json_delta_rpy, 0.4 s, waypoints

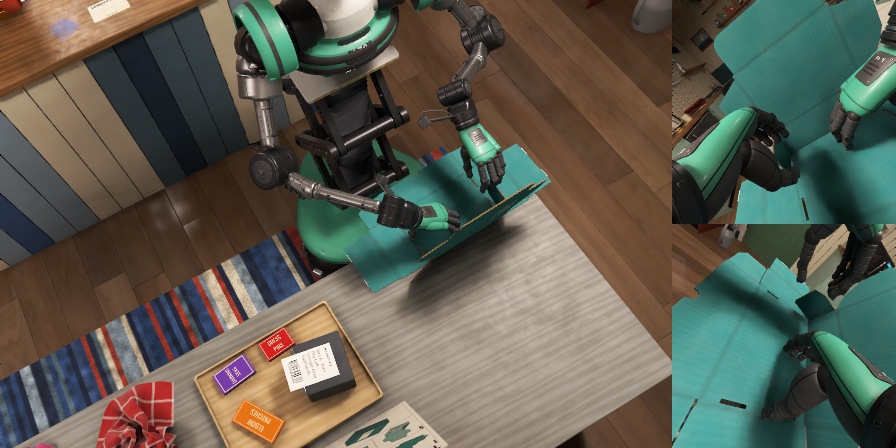R 501 -41 876, 6 2 -100, 13 99 2, 89, tips 15 -4 124, 21 99 125, 4 99 126, -12 99 122, -28 99 105. L 482 99 962, 32 -9 -94, -95 -3 -32, 47, tips 15 -16 124, 21 -78 125, 4 -78 126, -12 -78 122, -28 -80 110. Base. Camera 1086 -487 2395, -43 15 -89, 49 87 -9

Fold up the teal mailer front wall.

{"right": {"position": {"x": -0.8, "y": -2.6, "z": -11.1}, "rotation": {"roll": -1.3, "pitch": 0.8, "yaw": -0.2}, "grip": 0.77, "thumb": {"thumb_x": -0.5, "thumb_y": 4.7, "thumb_z": 1.0}, "index": {"index_x": 0.1, "index_y": 0.1, "index_z": 0.0}, "middle": {"middle_x": 0.6, "middle_y": -8.2, "middle_z": 1.5}, "ring": {"ring_x": 0.0, "ring_y": -0.2, "ring_z": -0.1}, "little": {"little_x": 0.1, "little_y": -0.1, "little_z": 0.0}}, "left": {"position": {"x": -60.2, "y": 9.5, "z": -33.1}, "rotation": {"roll": -5.1, "pitch": -8.8, "yaw": -22.4}, "thumb": {"thumb_x": 0.0, "thumb_y": 0.5, "thumb_z": 0.1}, "index": {"index_x": 0.0, "index_y": -0.2, "index_z": 0.0}, "middle": {"middle_x": 0.0, "middle_y": 0.1, "middle_z": 0.0}, "ring": {"ring_x": 0.0, "ring_y": 0.2, "ring_z": 0.0}}, "base": {"forward": 0.0, "left": 0.1, "turn_left": 0.0}}
